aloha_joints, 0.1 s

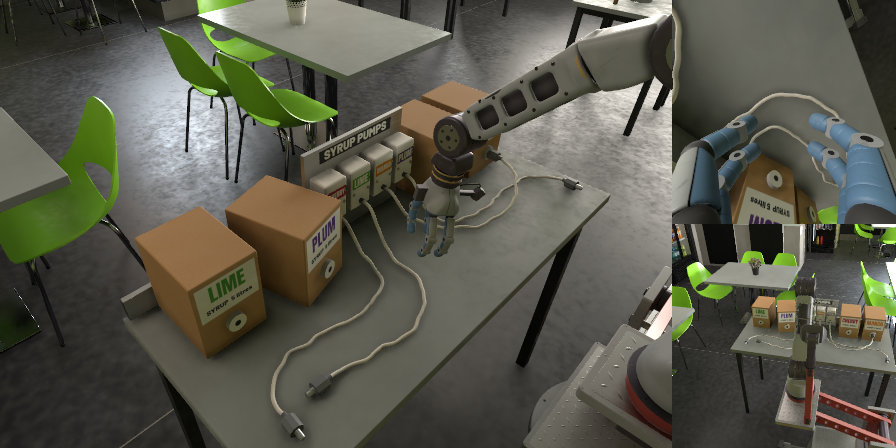R joints 86 21 114 11 40 -149, 358 -508 142, 13 -10 -99, 57 82 0, 57, tips 18 -36 146, 18 36 147, -18 36 147, -18 -36 146. Torso joints 383. Camera 1042 -80 836, -54 -55 -64, -71 71 -1
[1.502, 0.363, 1.983, 0.193, 0.699, -2.603, 0.45, 0.018, -0.036, 0.146, 0.018, 0.036, 0.147, -0.018, 0.036, 0.147, -0.018, -0.036, 0.146, 0.383]

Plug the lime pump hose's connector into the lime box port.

[1.360, 0.375, 1.979, 0.206, 0.686, -2.620, 0.45, 0.018, -0.036, 0.146, 0.018, 0.036, 0.147, -0.018, 0.036, 0.147, -0.018, -0.037, 0.147, 0.382]
